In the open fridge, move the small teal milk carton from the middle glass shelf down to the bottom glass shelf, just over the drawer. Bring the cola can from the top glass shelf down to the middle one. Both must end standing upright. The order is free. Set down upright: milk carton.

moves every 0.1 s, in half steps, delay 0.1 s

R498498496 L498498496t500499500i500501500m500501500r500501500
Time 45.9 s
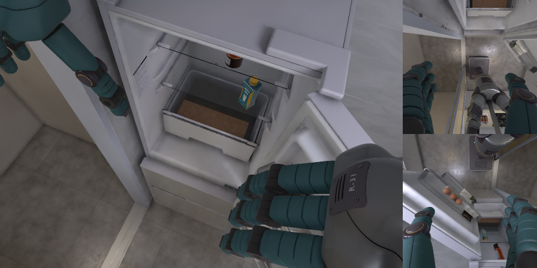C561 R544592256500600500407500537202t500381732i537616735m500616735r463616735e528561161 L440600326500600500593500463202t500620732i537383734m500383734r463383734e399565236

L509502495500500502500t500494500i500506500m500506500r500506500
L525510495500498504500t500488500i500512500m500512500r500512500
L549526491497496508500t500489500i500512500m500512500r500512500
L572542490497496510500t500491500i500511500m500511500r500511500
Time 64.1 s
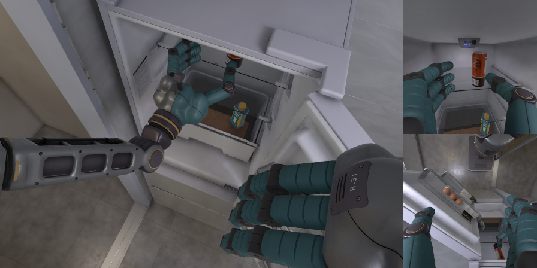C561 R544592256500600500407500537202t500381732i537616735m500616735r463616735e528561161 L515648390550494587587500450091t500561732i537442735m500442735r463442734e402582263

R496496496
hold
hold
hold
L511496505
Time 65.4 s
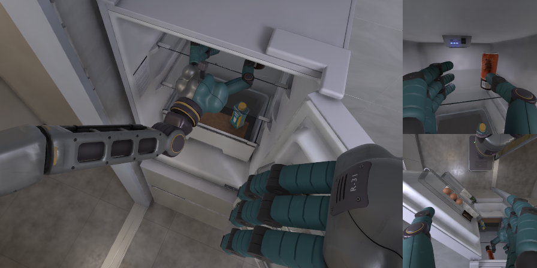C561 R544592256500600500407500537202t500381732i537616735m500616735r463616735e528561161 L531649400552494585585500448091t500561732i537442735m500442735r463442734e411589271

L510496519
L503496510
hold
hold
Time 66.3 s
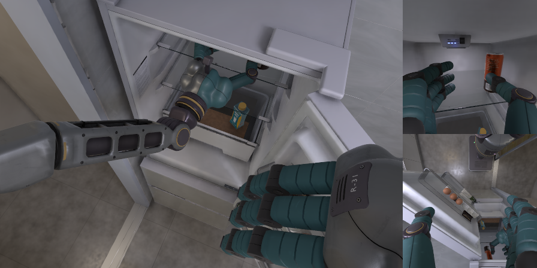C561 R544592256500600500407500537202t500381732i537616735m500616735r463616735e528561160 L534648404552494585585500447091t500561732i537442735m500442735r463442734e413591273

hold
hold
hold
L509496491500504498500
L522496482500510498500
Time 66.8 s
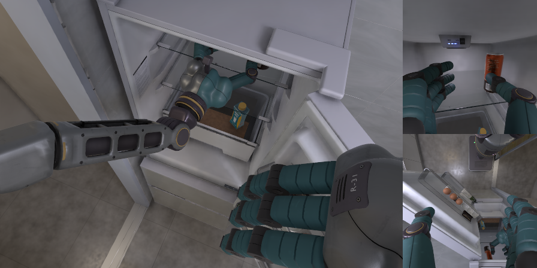C561 R544592256500600500407500537202t500381732i537616735m500616735r463616735e528561161 L534648403552494585585500447091t500561732i537442735m500442735r463442734e413591273

L539496474500516500500
L550496467500520500500
L558496466500522500500
L557496474500520500500
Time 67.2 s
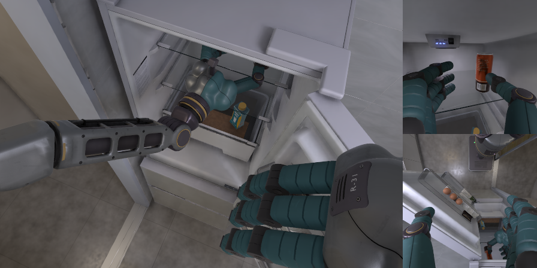C561 R544592256500600500407500537202t500381732i537616735m500616735r463616735e528561161 L541648399560494580580500440091t500561732i537442735m500442735r463442734e412592274

L551496498500514500500
L540498519
L531496530
L525496527
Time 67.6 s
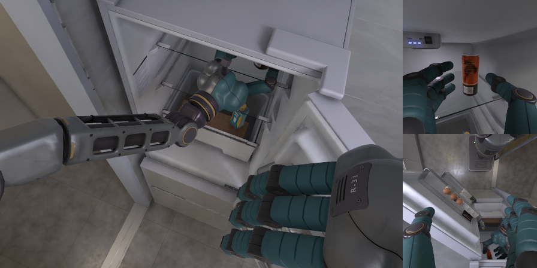C561 R544592256500600500407500537202t500381732i537616735m500616735r463616735e528561160 L552648398567494574574500433091t500561732i537442735m500442735r463442734e415596277

L518494520
L513494513
hold
hold
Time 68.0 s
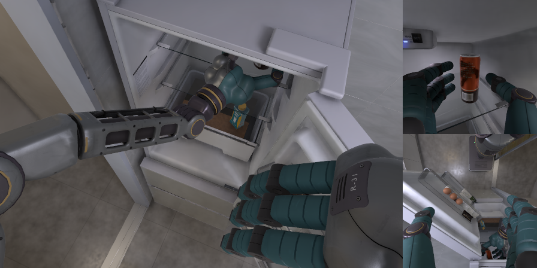C561 R544592256500600500407500537202t500381732i537616735m500616735r463616735e528561160 L557648403568494573573500432091t500561732i537442735m500442735r463442734e418600280

L496498498
hold
hold
hold
Lt500497500i500503500m500503500r500503500
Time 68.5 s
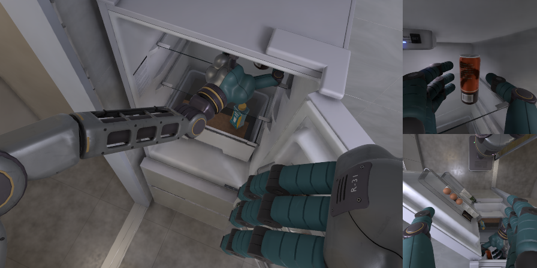C561 R544592256500600500407500537202t500381732i537616735m500616735r463616735e528561160 L558648403568494573573500432091t500561732i537442735m500442735r463442734e419601280

Lt500495500i500505500m500505500r500505500
Lt500495500i500505500m500505500
Lt500495500i500505500m500505500r500505500
Lt500495500i500505500m500505500r500505500
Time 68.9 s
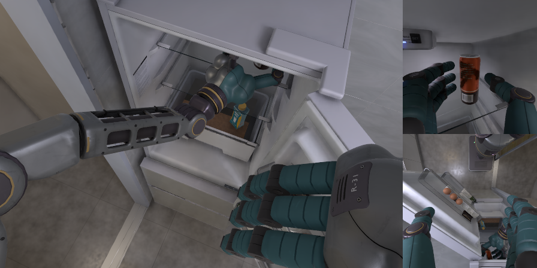C561 R544592256500600500407500537202t500381732i537616735m500616735r463616735e528561160 L558648403568494573573500432082t500557732i537446735m500446735r463446734e419601280

Lt500495500i500505500m500506500r500505500
Lt500495500i500505500m500506500r500505500
Lt500494500i500506500m500506500r500505500
Lt500494500i500506500m500506500r500505500
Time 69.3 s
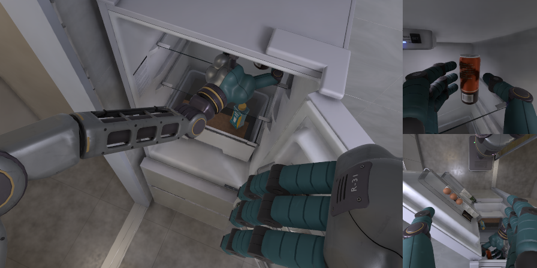C561 R544592256500600500407500537202t500381732i537616735m500616735r463616735e528561160 L558648403568494573573500432072t500552732i537451735m500452735r463451735e419601280

Lt500494500i500506500m500506500r500505500
Lt500494500i500506500m500506500r500505500
Lt500494500i500506500m500506500r500505500
Lt500494500i500506500m500501500r500505500
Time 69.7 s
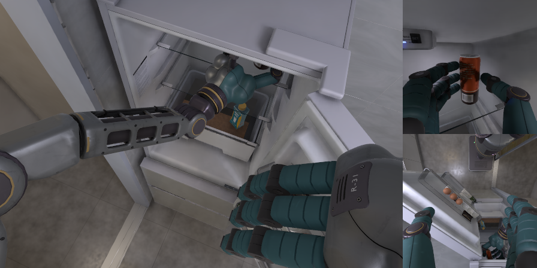C561 R544592256500600500407500537202t500381732i537616735m500616735r463616735e528561160 L558648403568494573574500432057t500545732i537459735m500460735r463458734e419601280

Lt500499500i500506500r500505500
Li500500499r500501500
Lt500494498i500503499m500504499r500501499
Lt500489497i500505498m500506498r500503499
Lt500486496i500507498m500508498r500505498
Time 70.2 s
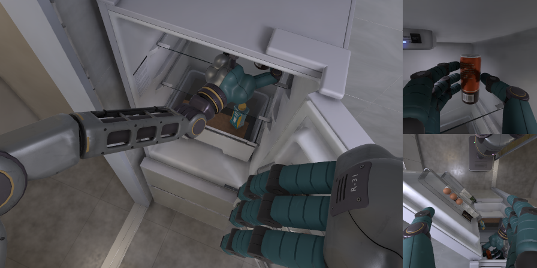C561 R544592256500600500407500537202t500381732i537616735m500616735r463616735e528561160 L558648403568494573573500432055t500544732i537461735m500461735r463461735e419601280

L496494496r500506499
L491486487e502494496
L485480474e493482487
L470478448e478468477
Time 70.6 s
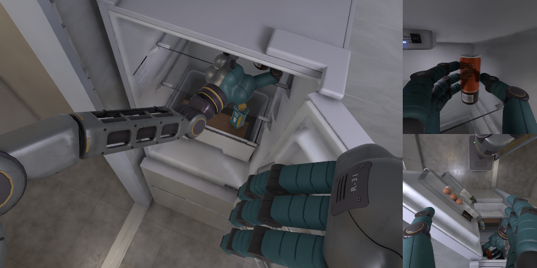C561 R544592256500600500407500537202t500381732i537616735m500616735r463616735e528561160 L557648403568494573573500432052t500542732i537462735m500461735r463461734e418600280

L454484424e467458468
L446490407e460454463
L444496405e462458466
L451520416e470476479
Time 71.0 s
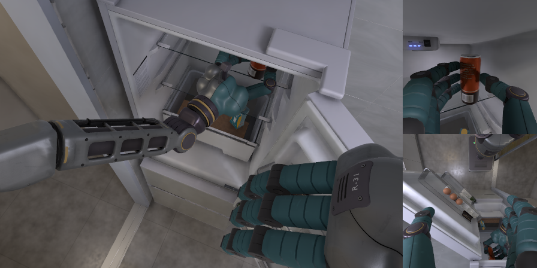C561 R544592256500600500407500537202t500381732i537616735m500616735r463616735e528561160 L551647392568494574574500432052t500542732i537462734m500461735r463461734e412591273

L461550433e486496498
L476582461e507526525
L489596487
L498608502
